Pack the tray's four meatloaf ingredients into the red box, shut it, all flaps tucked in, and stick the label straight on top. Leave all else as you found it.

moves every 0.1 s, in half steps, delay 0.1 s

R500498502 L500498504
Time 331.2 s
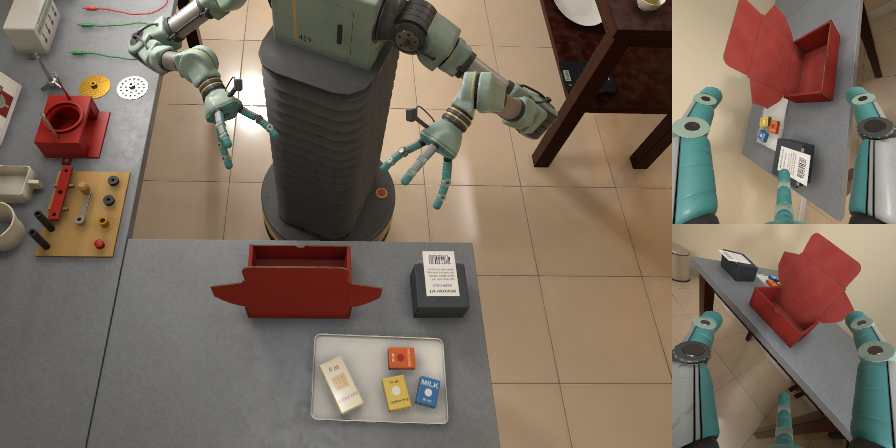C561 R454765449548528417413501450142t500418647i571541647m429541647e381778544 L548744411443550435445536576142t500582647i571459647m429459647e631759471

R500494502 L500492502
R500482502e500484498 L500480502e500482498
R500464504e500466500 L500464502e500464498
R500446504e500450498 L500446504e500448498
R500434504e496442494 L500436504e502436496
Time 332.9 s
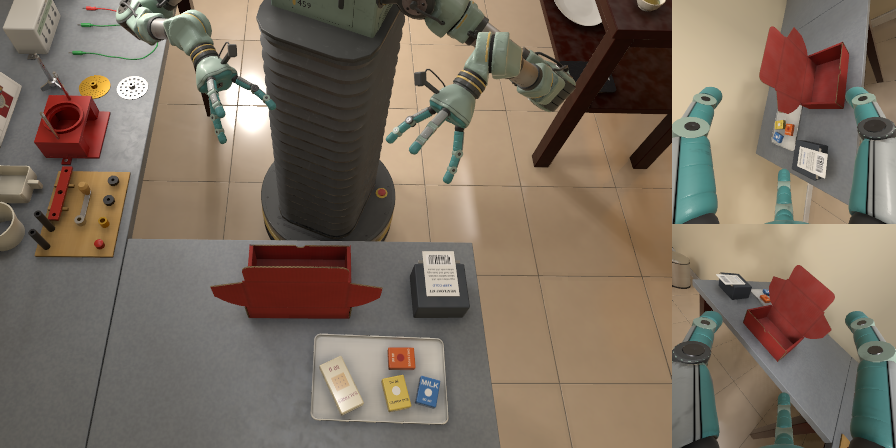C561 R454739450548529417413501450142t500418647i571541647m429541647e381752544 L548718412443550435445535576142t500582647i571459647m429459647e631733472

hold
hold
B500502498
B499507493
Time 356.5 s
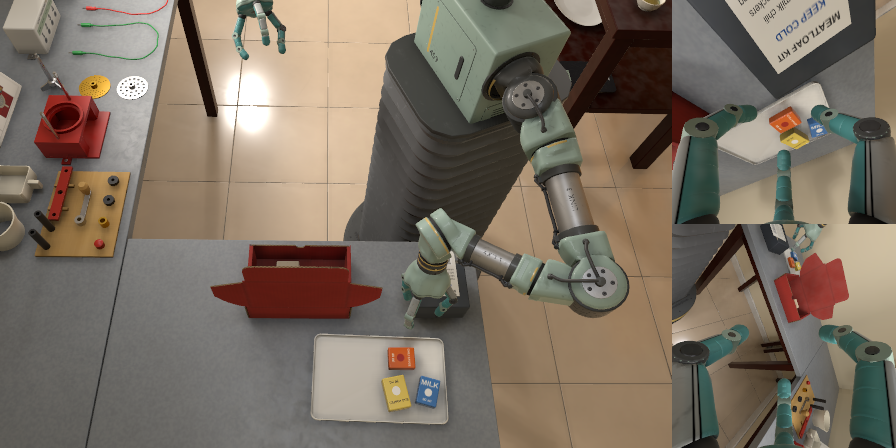C561 R465741506523547415425452454088t500447647i545526647m455526647e507733596 L554782351497595469600502497069t500543646i537479646m463479646e618713340

L485504414492458510500
L481504414492458510500
L480504412492458512500
L475504414494458512500
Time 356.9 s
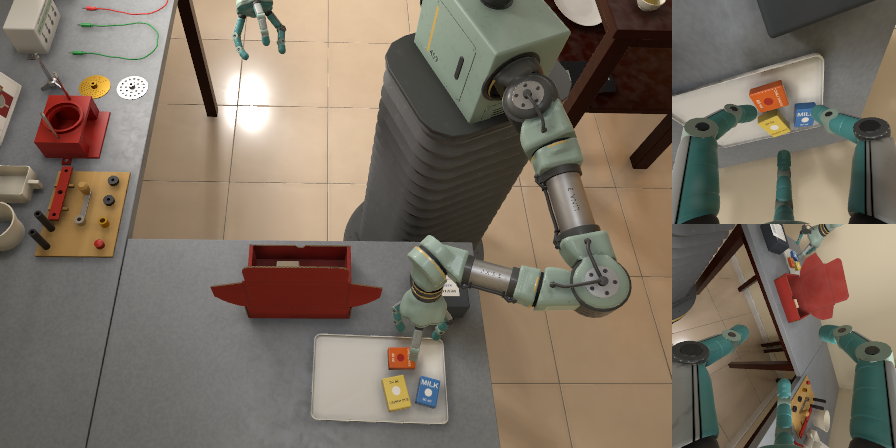C561 R465741506523547415425452454088t500447647i545526647m455526647e507733596 L551783333501593464596509528069t500543646i537479646m463479646e617713340

L473504414492458510500
L473504416492458510500
L475504422494462510500
L481502438494470508500
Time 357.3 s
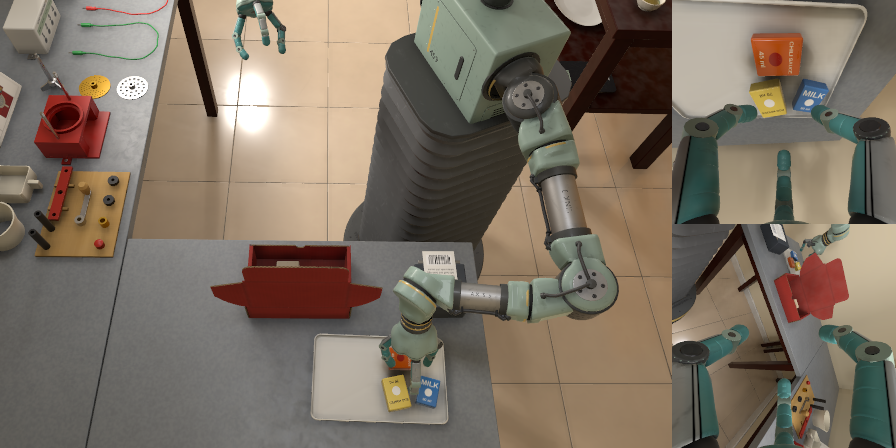C561 R465741506523547415425452454088t500447647i545526647m455526647e507732596 L546784319505592461586516549069t500543646i537479646m463479646e612715339

L489500458496480506500
L494500480
L500498492498496502500
hold
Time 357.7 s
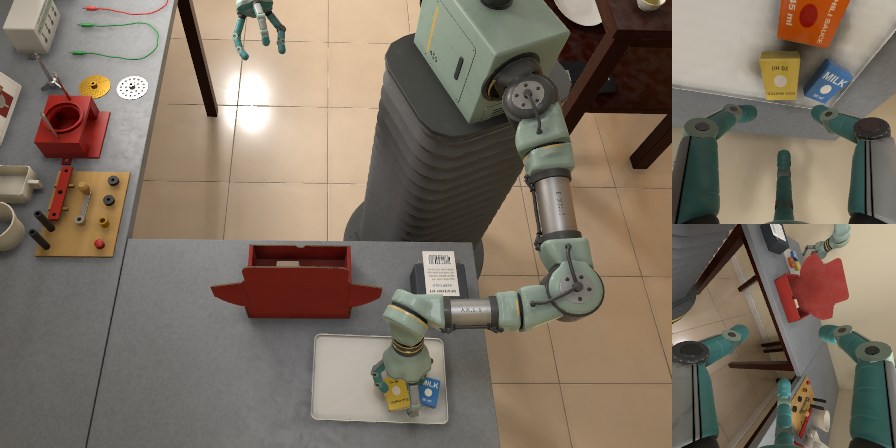C561 R465741506523547415425452454088t500447647i545526647m455526647e507732596 L544785309508591460577520561069t500543646i537479646m463479646e608717339

hold
L502498502500500500500
L502500502
L502510502
L502522500
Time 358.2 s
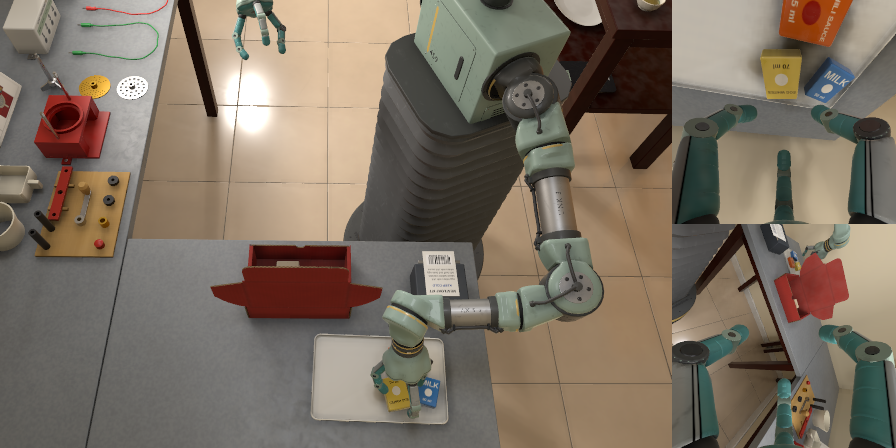C561 R465741506523547415425452454088t500447647i545526647m455526647e507732596 L544785309508591459576521561069t500543646i537479646m463479646e608717339

L502542500
L500556500
L500560502
L500550500
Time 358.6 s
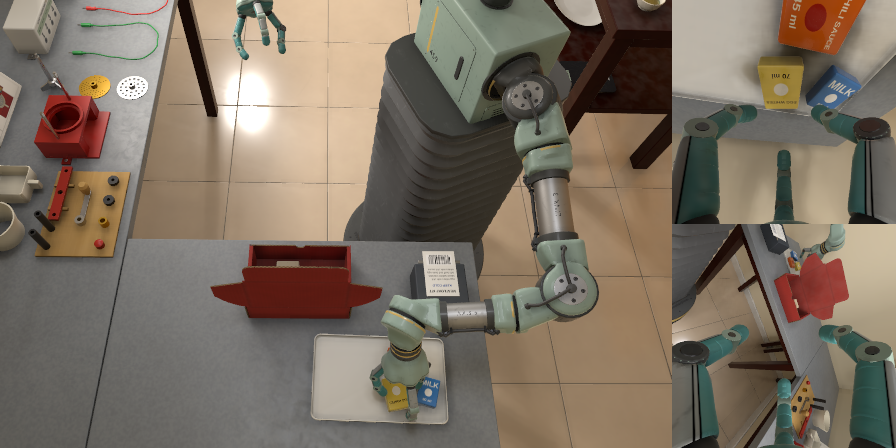C561 R465741506523547415425452454088t500447647i545526647m455526647e507732596 L544792309508591459576521561069t500543646i537479646m463479646e607720340

L502534502
L502520502
L502508502
hold
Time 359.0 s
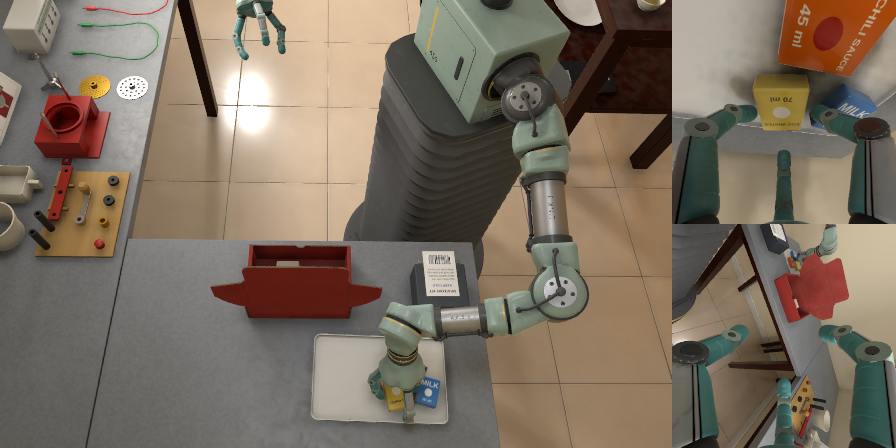C561 R465741506523547415425452454088t500447647i545526647m455526647e507732596 L543800309508591459576521561069t500543646i537479646m463479646e605723340

hold
Lt500497500i497502500m503502500
Lt500489500i491505500m509505500
Lt500497500i496502500m504502500
Lt500494499i491505498m509505498
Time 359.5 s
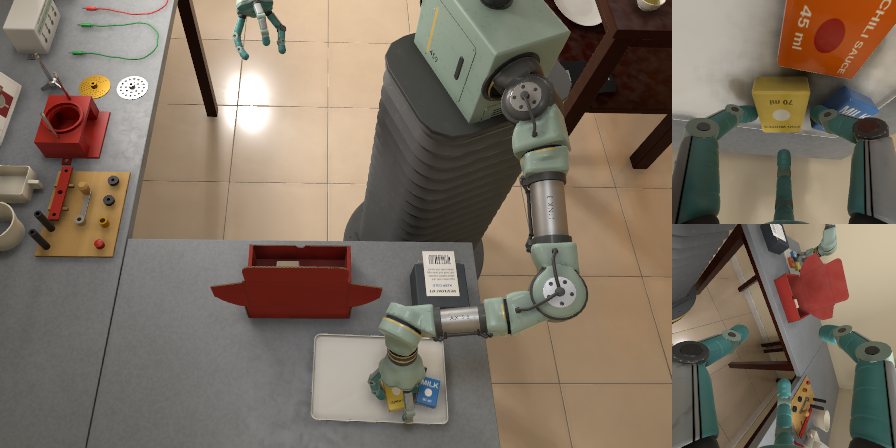C561 R465741506523547415425452454088t500447647i545526647m455526647e507732596 L543800309508591459576521561064t500540646i535480646m466480646e605724341

Lt500492498i489507497m511506497
hold
Lt500490498i491507498m508505498
Lt500490498i492509498m505503499
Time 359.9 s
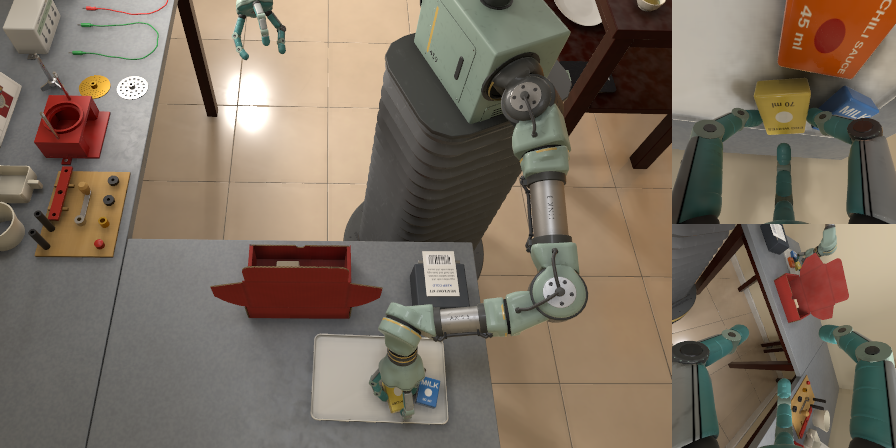C561 R465741506523547415425452454088t500447647i545526647m455526647e507732596 L543800309508591459576521561047t500535646i528481645m478487644e605724341

hold
Li492511497
hold
hold
hold
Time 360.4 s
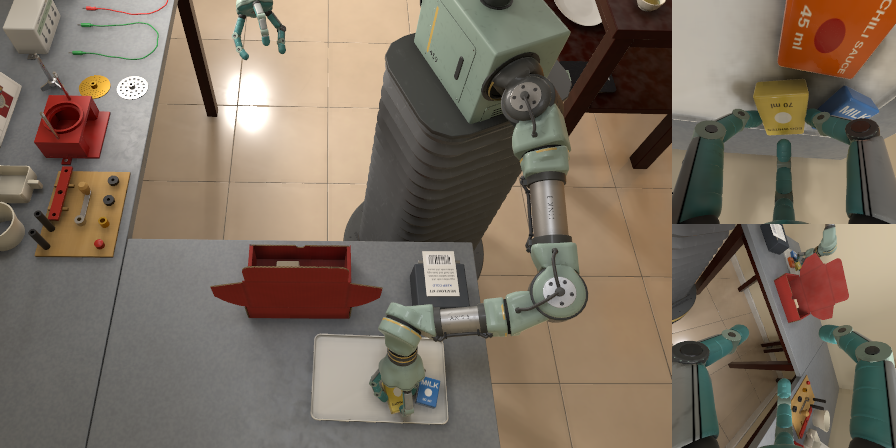C561 R465741506523547415425452454088t500447647i545526647m455526647e507732596 L543800309508591459576521561043t500534646i528481646m482489643e605724341

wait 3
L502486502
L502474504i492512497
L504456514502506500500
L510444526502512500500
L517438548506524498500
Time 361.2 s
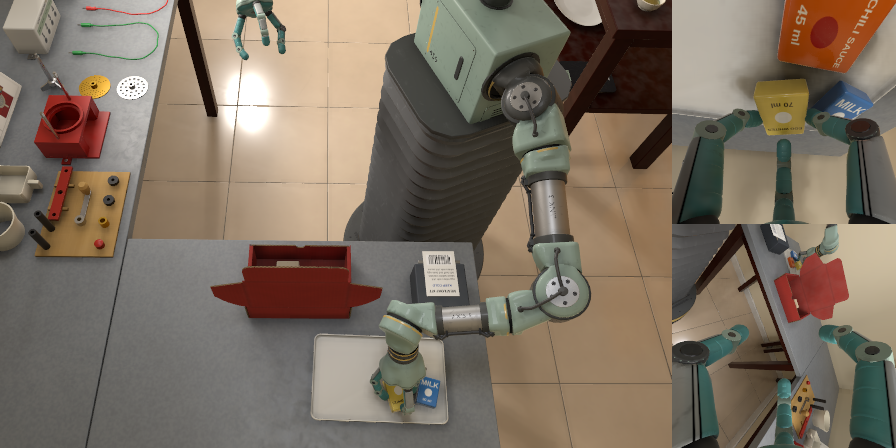C561 R465741506523547415425452454088t500447647i545526647m455526647e507732596 L543797310507591459577521561043t500534646i528481646m482489643e606722340

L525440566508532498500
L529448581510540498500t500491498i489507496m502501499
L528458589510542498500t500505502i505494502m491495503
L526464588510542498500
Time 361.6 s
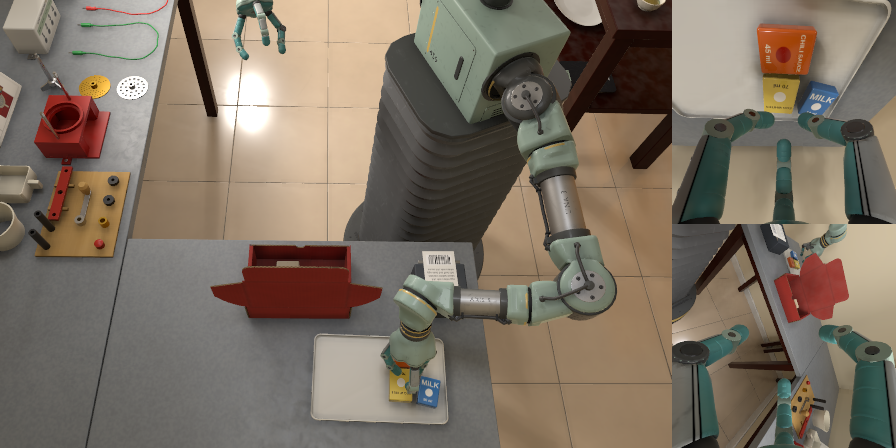C561 R465741506523547415425452454088t500447647i545526647m455526647e507732596 L547786321501593462587518546030t500526644i520492643m482489643e615715340

L517478562506528498500
L507488530
Li502499501m498499501
L500498500502500500500
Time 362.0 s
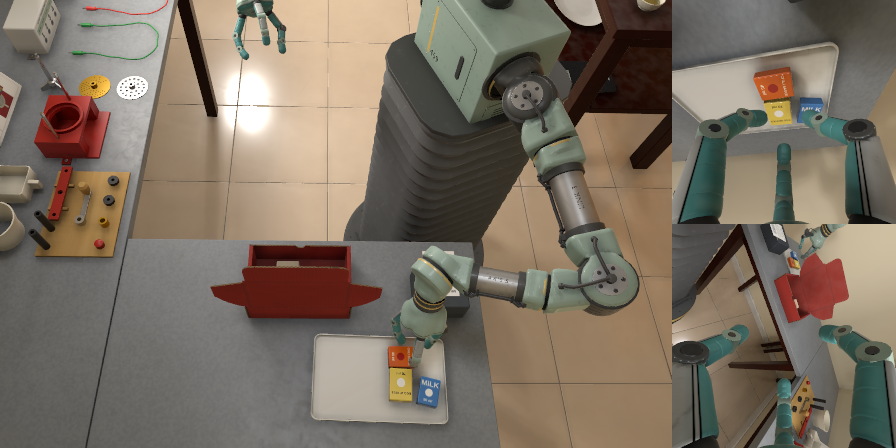C561 R465741506523547415425452454088t500447647i545526647m455526647e507733596 L550782333495594466594516529046t500532646i526485646m473485646e620711340

hold
hold
L506498496502504496500t500502500i502499500m498499500
L510500490504508492500t500510500i509495500m491495500
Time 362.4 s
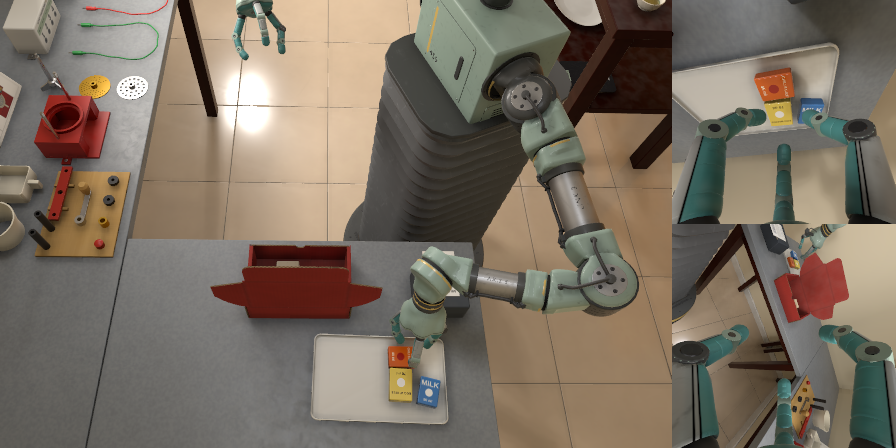C561 R465741506523547415425452454088t500447647i545526647m455526647e507733596 L549782333495594467594515529048t500532646i528484647m472484647e620711340

L516502478510514484500t500518500i516490500m484491500
L521504470514518476500t500518500i516490500m484491500
L525506462517524470500
L527508460517526468500
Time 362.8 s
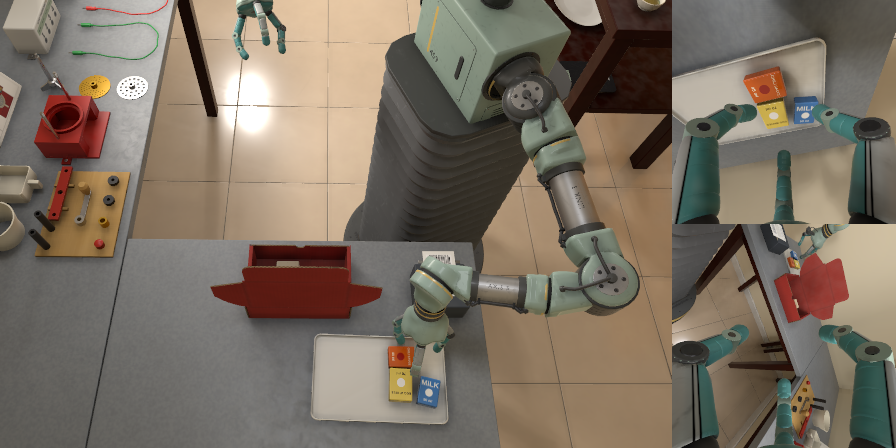C561 R465741506523547415425452454088t500447647i545526647m455526647e507732596 L552783329501596473597505523077t500547647i540477647m460477647e620711340

L529508458519526468500
L529506458519526468500i501500500
L529506460519526468500
L529508460517526468500
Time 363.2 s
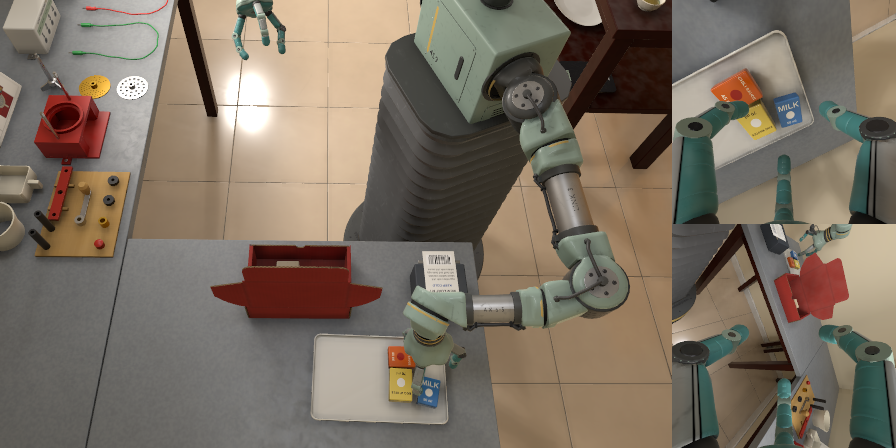C561 R465741506523547415425452454088t500447647i545526647m455526647e507733596 L557785322517597483599484506089t500552646i545474647m455474647e616713339

L527508462517526468500
L525506466517524470500
L518504474512518476500
L514502482508512484500
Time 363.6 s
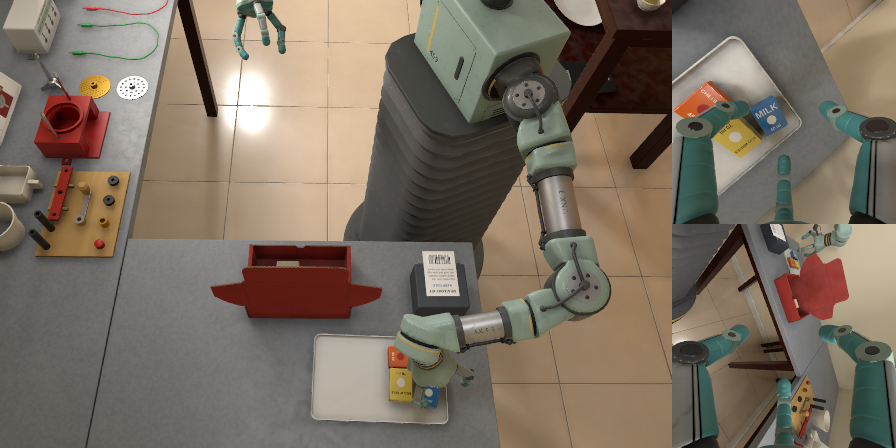C561 R465741506523547415425452454088t500447647i545526647m455526647e507732596 L562786315533594490593465487089t500552646i545474647m455474647e609716339

L508500490504508492500
hold
hold
hold
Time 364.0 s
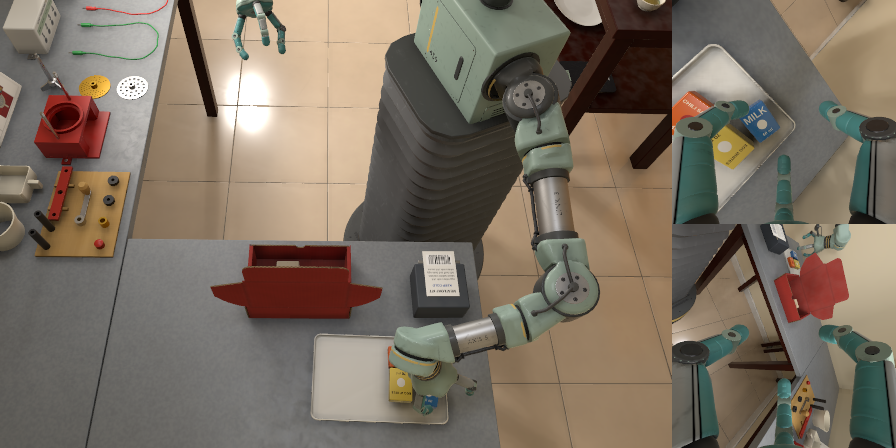C561 R465741506523547415425452454088t500447647i545526647m455526647e507732596 L564787313540591491589459479089t500552646i545474647m455474647e606717339

L502508502
L504522502
L504542504500502500500
L504556504
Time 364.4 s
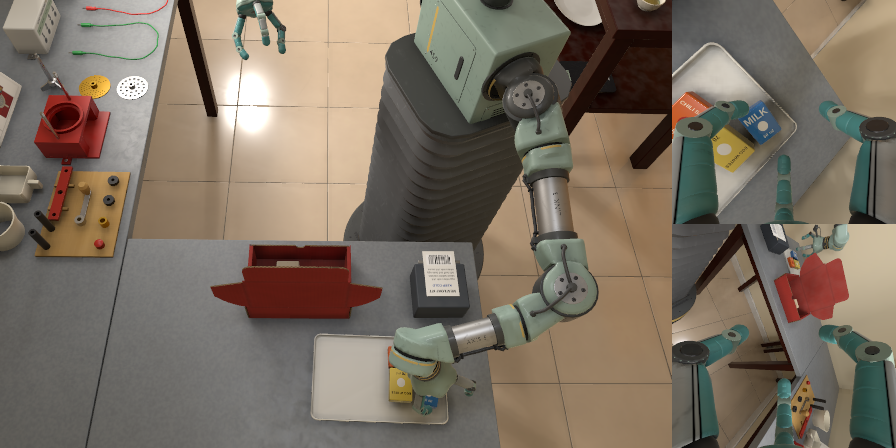C561 R465741506523547415425452454088t500447647i545526647m455526647e507732596 L564789313540591491589459480089t500552646i545474647m455474647e606718339

L504558504498502500500
L504550502498502500500
L502534502
L502520502
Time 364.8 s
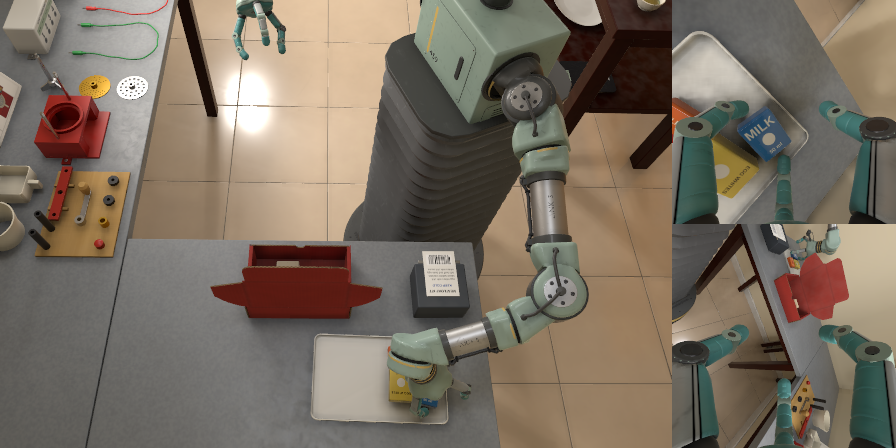C561 R465741506523547415425452454088t500447647i545526647m455526647e507732596 L565800313540591490589459478089t500552646i545474647m455474647e605723340

hold
hold
hold
Lt500496500i497502500m503502500
Lt500488500i490506500m510506500
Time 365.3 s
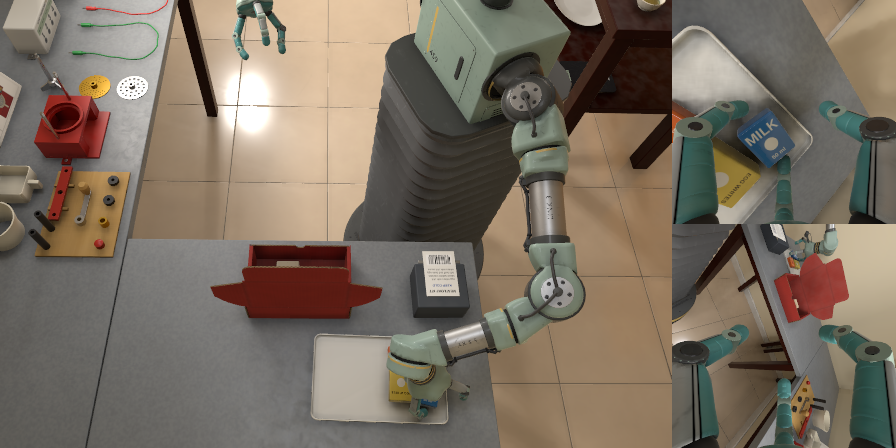C561 R465741506523547415425452454088t500447647i545526647m455526647e507732596 L565802313540591490589459478089t500552646i545474647m455474647e604724341

Lt500488500i490506500m510506500
Lt500489500i490506500m510506500
L502498500t500497500i496502499m505502499
Lt500495499i492504498m508504498
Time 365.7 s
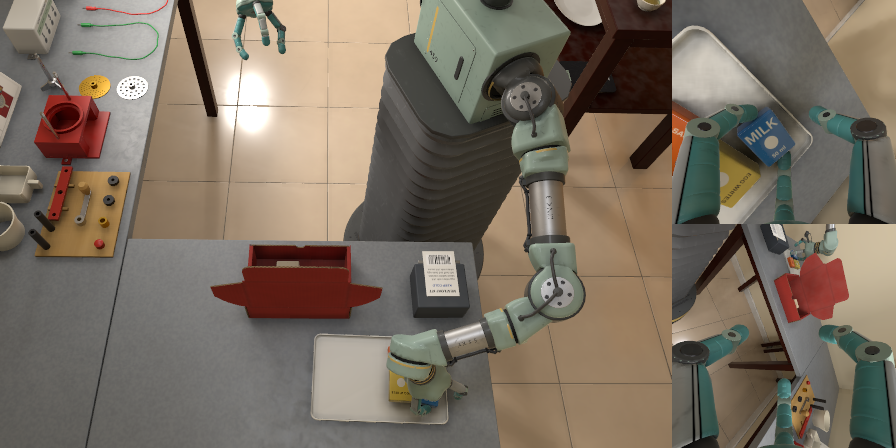C561 R465741506523547415425452454088t500447647i545526647m455526647e507732596 L565802313540591490589459478066t500540647i537480647m463480647e604724341

Lt500493498i488506497m512506497
hold
Lt500496499i489504498
Lt500499500m510503498
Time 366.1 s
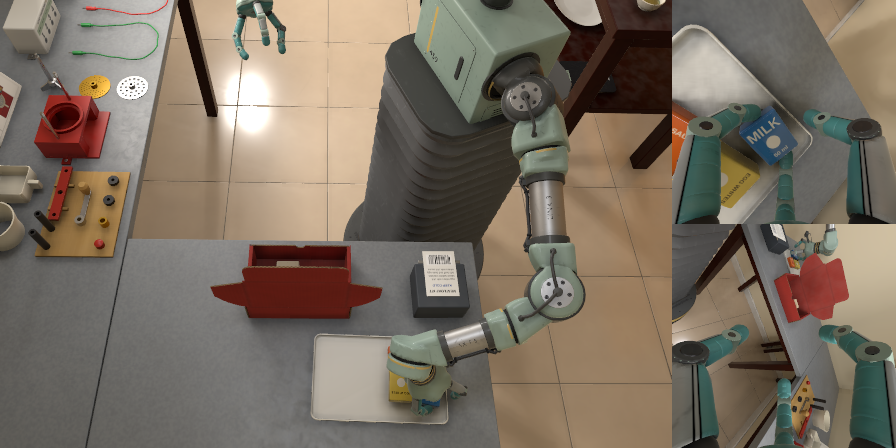C561 R465741506523547415425452454088t500447647i545526647m455526647e507732596 L565802313540591490589459478058t500533645i535483646m465483646e604724341

Lt500505502i497498501m503498501
Li496497501m504497501
hold
Li494499500m506498500
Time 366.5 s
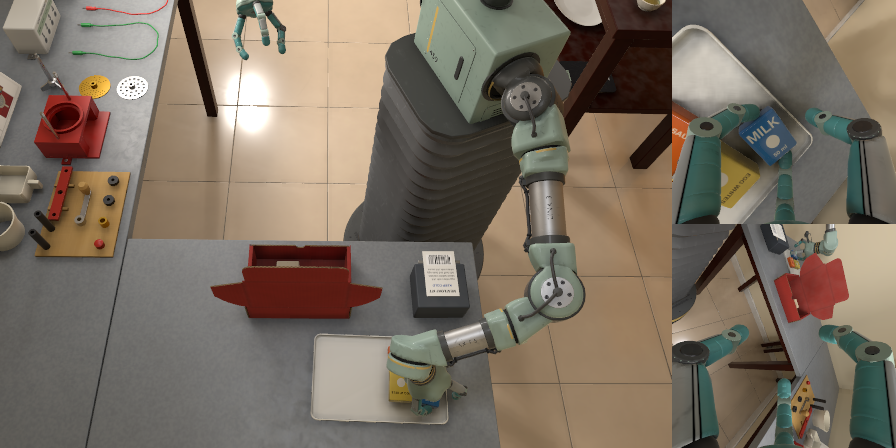C561 R465741506523547415425452454088t500447647i545526647m455526647e507732596 L565802313540591490589459478063t500537646i536481647m464481647e604724341

Lm507499499
Li493500499
L500496502i492500499m508500499
L500488502i492500498m508501498
L502476504i491501498m509501498
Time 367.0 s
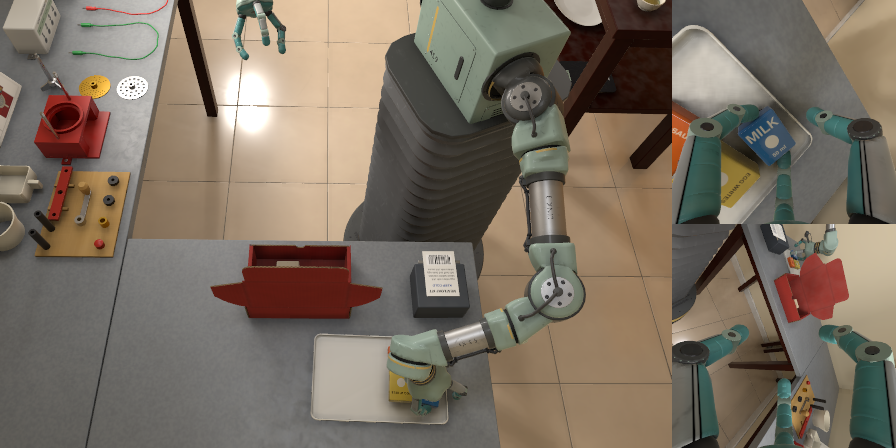C561 R465741506523547415425452454088t500447647i545526647m455526647e507732596 L565802313540591490589459478064t500537647i536480648m464480647e604724341

L504458512500504502500m509502498
L502444526500510506500i490502498m510502498
L501440550500520510500
L499442574500528516500i489502498m511503498
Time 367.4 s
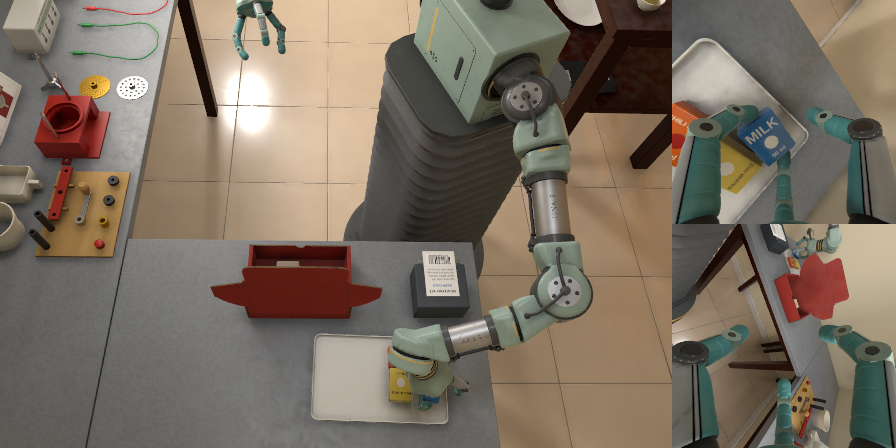C561 R465741506523547415425452454088t500447647i545526647m455526647e507732596 L564796315538592489589460476063t500537647i536480647m465480647e607721340

L498448592500534518500i489502497
L498450598500538518500i488503497m512503497
L494454602500540518500i488503497m512503497
L490456604502540518500i488503497m513503497
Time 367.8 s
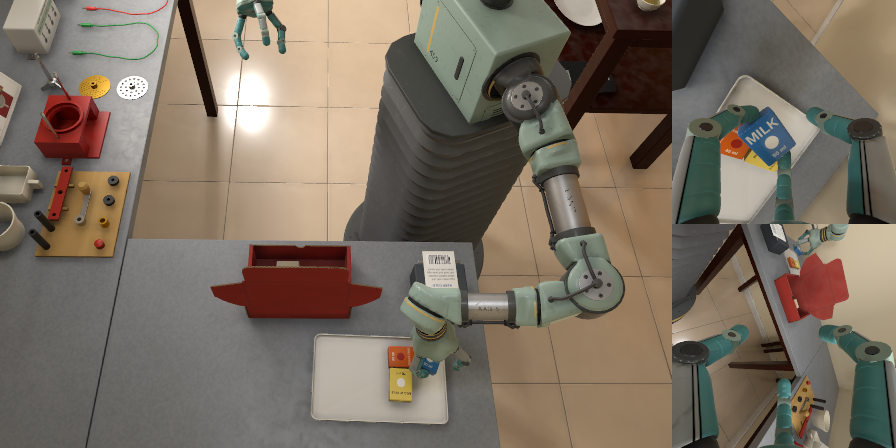C561 R465741506523547415425452454088t500447647i545526647m455526647e507732596 L563786329525595481586469459063t500537647i535480647m464480647e617714340

L482462606502540516500i487503497
L476466608502540514500m513503497
L464474607502540512500i486502497m514503497
L452480603500540510500
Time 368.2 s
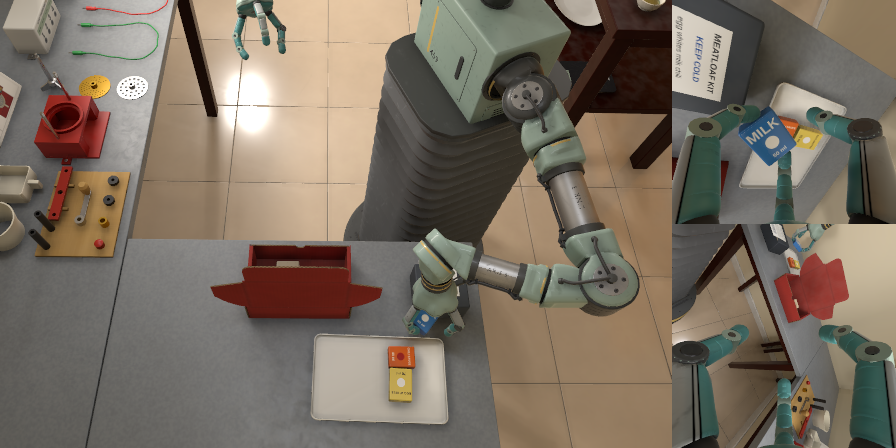C561 R465741506523547415425452454088t500447647i545526647m455526647e507733596 L560779348510597477575477438062t500537647i535481646m465481647e620711340

L434486595500538506500i485502497m515503497
L418490587498538504500
L405492576498536502500i484502497m516503497
L397494566496534502500
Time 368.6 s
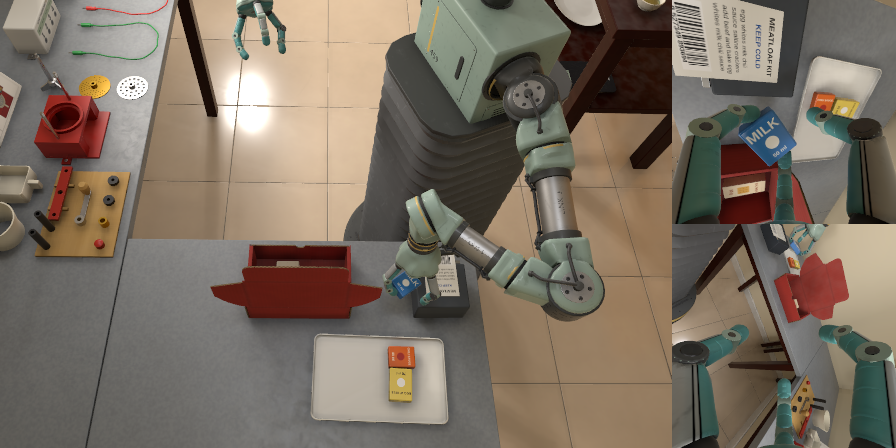C561 R465741506523547415425452454088t500447647i545526647m455526647e507733596 L548777366499597475558480421062t500537647i535481646m465481647e605718339

L391494552494532500500i483502497m516503497
L387494542492530496500m517503497
L383496532492530494500i482503497m517503496
L382500524490530492500
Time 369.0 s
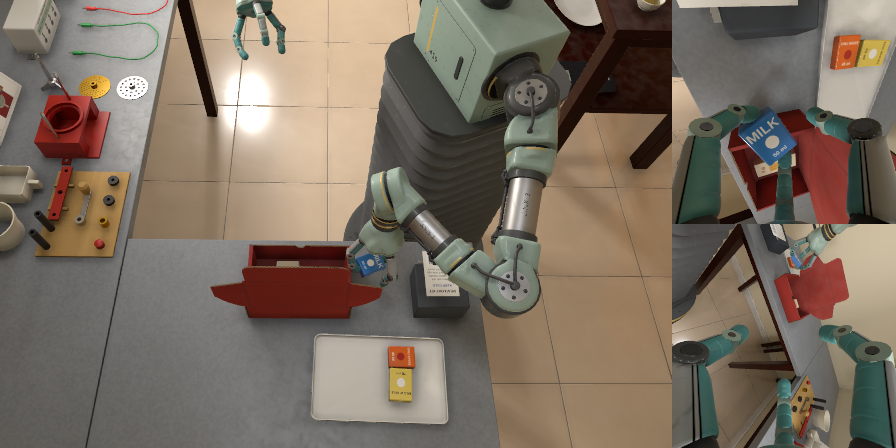C561 R465741506523547415425452454088t500447647i545526647m455526647e507732596 L528776376495596473541477412062t500537647i535481647m465481647e581723343

L380504512488530490500m518503496
L378508504488528488500i481503496
L378510496488526486500e405530566
L382516490488526486500m519503495
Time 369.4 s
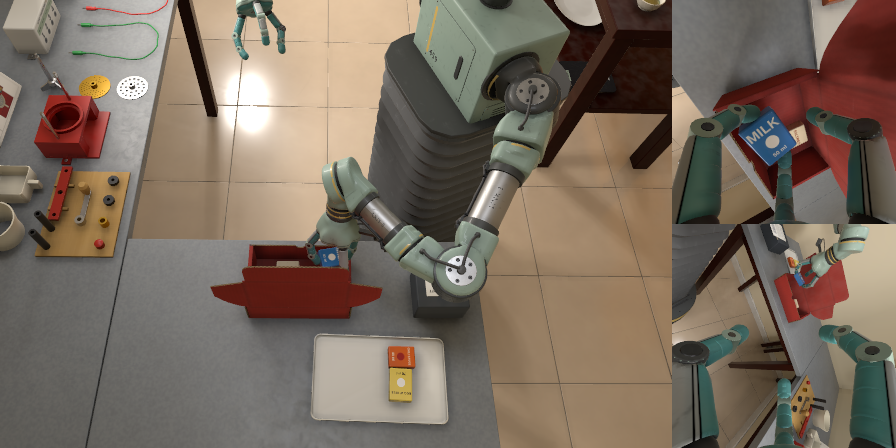C561 R465741506523547415425452454088t500447647i545526647m455526647e507732596 L505777379496594467522469407062t500537647i535481647m465481647e561726352

L392524484488524486500i480503495
L406534480488522490500
L436548481492516492500m520502495
L466562487i479503494
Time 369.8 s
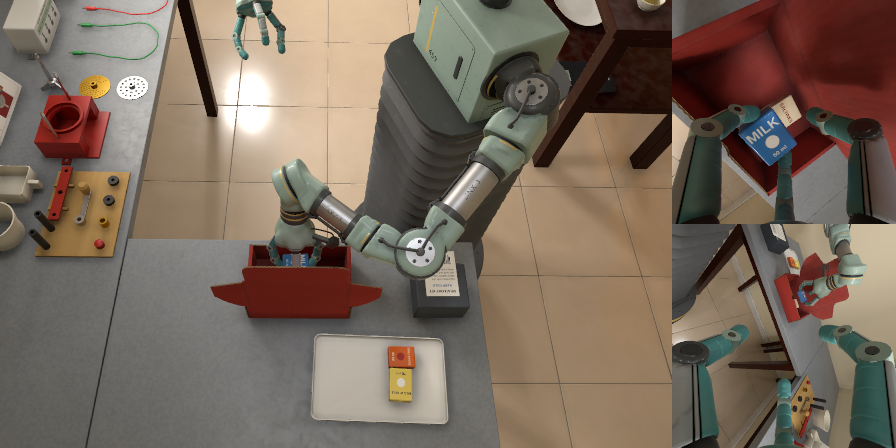C561 R465741506523547415425452454088t500447647i545526647m455526647e507732596 L484781376500592461504461408061t500537647i535481647m465481647e546732365

L488562492498504500500
L498554496m521503495
L504534498i478503494
L504520498t500505500i482500495m518500495
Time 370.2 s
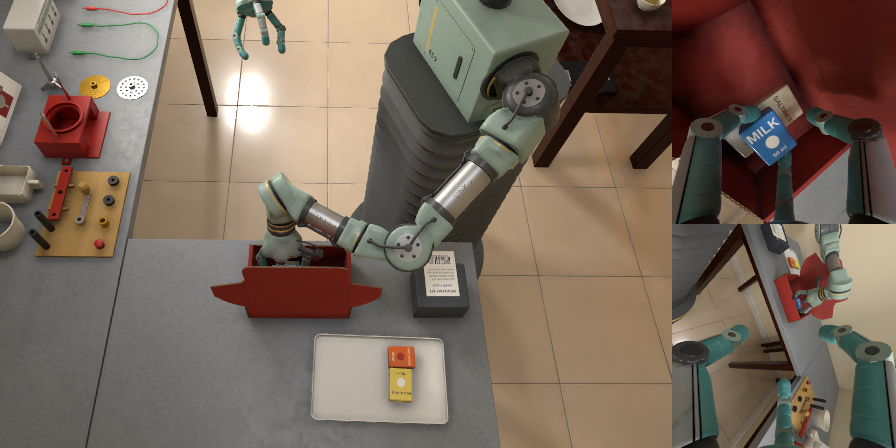C561 R465741506523547415425452454088t500447647i545526647m455526647e507732596 L479792375500591459499459409061t500537647i534481647m465481647e544740371

Lt500510500i488497496m512497497
Li489496496m511496497
Li490496497m510497497
Li491498497m509498497
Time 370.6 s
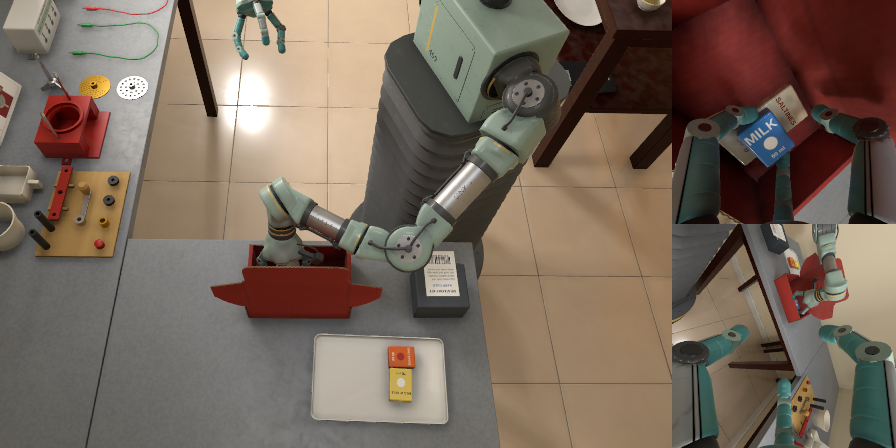C561 R465741506523547415425452454088t500447647i545526647m455526647e507732596 L479795375500591459499459409071t500546647i535477646m465477646e545742372

Li492499498m508499498
Li493500498m507500498
Li494500499m506500499
Li494500500
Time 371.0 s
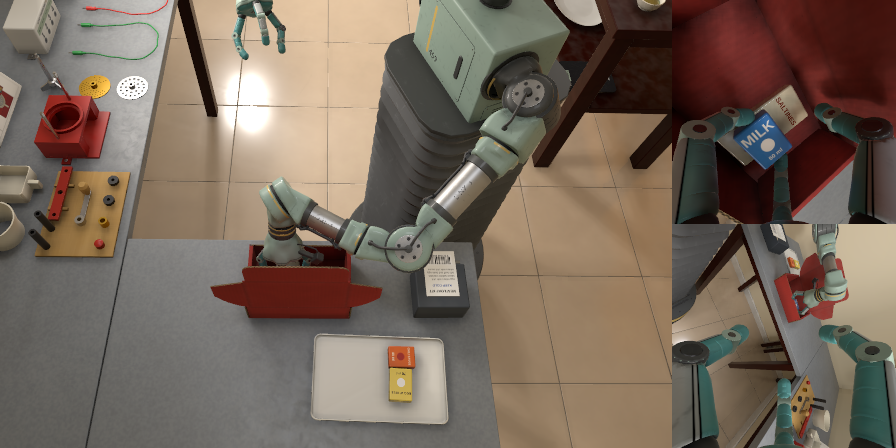C561 R465741506523547415425452454088t500447647i545526647m455526647e507732596 L479795375500591459500459409074t500547647i535474645m464474646e545742372

Li495501500m505501500
Li496501500m504501500
Li496501500m503501500
Li497502500m502502500
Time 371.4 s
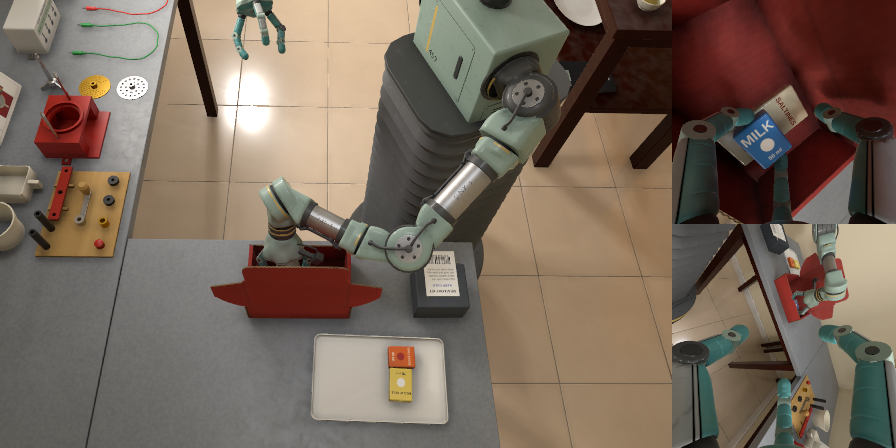C561 R465741506523547415425452454088t500447647i545526647m455526647e507732596 L479795375500591459500459409075t500547647i536474646m464474646e545742372

Li498502500m502502500
Li499502500m501502500
Li500502501m500502500
L504496498i501502501m499502500
L506496498i502502501
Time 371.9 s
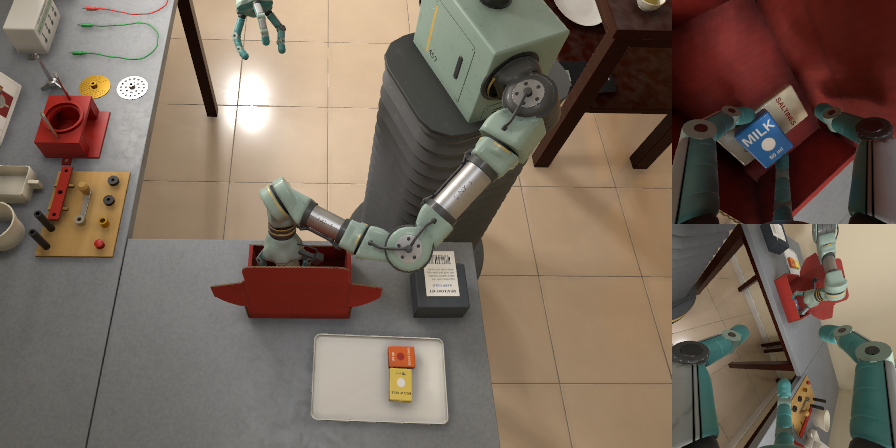C561 R465741506523547415425452454088t500447647i545526647m455526647e507732596 L479795374500591459500459409075t500547647i537475646m463476646e545742372

Li503502500m498501500
Li503500500m497500501
Lm497499501
Lm498499500
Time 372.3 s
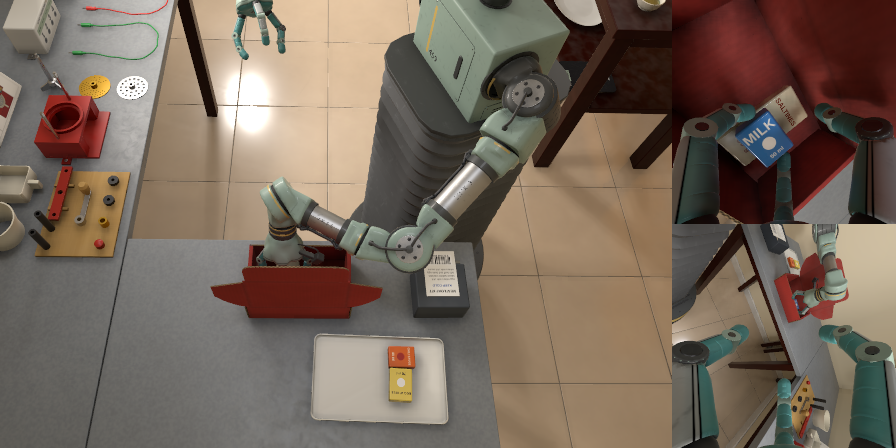C561 R465741506523547415425452454088t500447647i545526647m455526647e507732596 L479795374499591459500459409076t500547647i539478647m461477646e545742371

Li501499500
L504492500
L506478500
L520460504
L542442509504500502500
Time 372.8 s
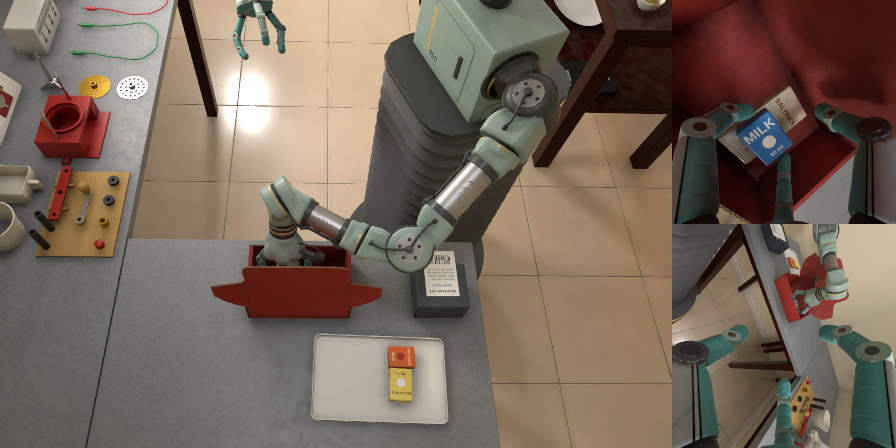C561 R465741506523547415425452454088t500447647i545526647m455526647e507732596 L480792375499591459500459409078t500547647i541477647m459477646e545740370

L568436517508500504500
L594438522510500506500
L614448522512498506500e563460433
L626456518512498504500e575466433
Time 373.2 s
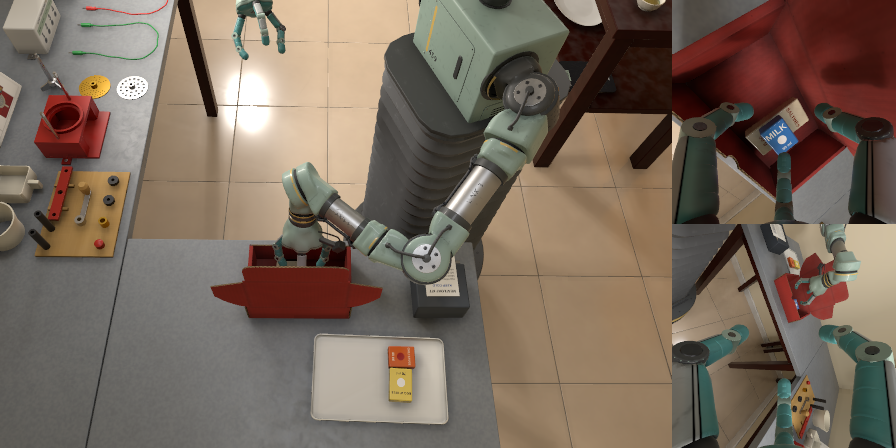C561 R465741506523547415425452454088t500447647i545526647m455526647e507732596 L492783378496593463501463407078t500547647i541476647m459477646e551735362

L632468512512498504500
L632478506512500504500
L632488496510500502500
L632496486510500500500
